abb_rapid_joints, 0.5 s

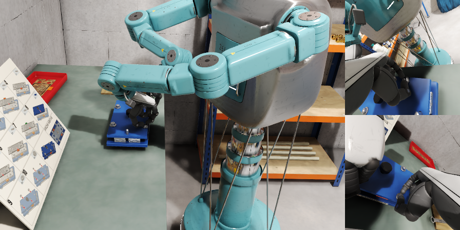R joints 77 20 -100 120 43 -115 141, 393 -101 60, 0 1 -100, 73 -68 -1, 1, tips 17 34 107, 19 57 109, 7 44 63. L joints 79 2 -87 51 109 -95 -113, 444 9 59, -1 0 -100, 95 31 -1, 1, tips 18 -34 106, 19 -58 108, 7 -44 67. Torso joints 316. Base. Camera 799 901 635, -40 -78 -49, -90 43 5
T_ROB_R: MoveAbsJ [76.9,20.3,-99.8,119.5,42.7,-114.6,140.8], vmax, fine, tool0;
T_ROB_R: g_MoveTo 1.4;
T_ROB_R: Set_thumb [16.7,34.2,106.9];
T_ROB_R: Set_index [18.7,57.1,109.2];
T_ROB_R: Set_middle [6.8,44.1,63.3];
T_ROB_L: MoveAbsJ [79.2,1.7,-87.1,50.9,109.3,-95.3,-112.9], vmax, fine, tool0;
T_ROB_L: g_MoveTo 1.5;
T_ROB_L: Set_thumb [17.8,-34.4,106.4];
T_ROB_L: Set_index [19.4,-58.1,108.2];
T_ROB_L: Set_middle [6.9,-43.6,66.6];
Set_torso [316.0];
Set_base [0.0,0.0,0.0];

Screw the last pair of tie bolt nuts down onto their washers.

T_ROB_R: MoveAbsJ [80.7,15.9,-102.7,114.3,54.0,-115.3,155.4], vmax, fine, tool0;
T_ROB_R: g_MoveTo 0.0;
T_ROB_R: Set_thumb [20.3,55.3,92.4];
T_ROB_R: Set_index [23.8,34.6,91.7];
T_ROB_R: Set_middle [6.8,44.1,63.2];
T_ROB_L: MoveAbsJ [80.5,-4.7,-90.1,43.4,106.6,-102.7,-128.9], vmax, fine, tool0;
T_ROB_L: g_MoveTo 0.4;
T_ROB_L: Set_thumb [19.0,-50.1,97.6];
T_ROB_L: Set_index [21.3,-42.1,98.3];
T_ROB_L: Set_middle [6.9,-44.6,64.9];
Set_base [-0.1,0.0,0.0];
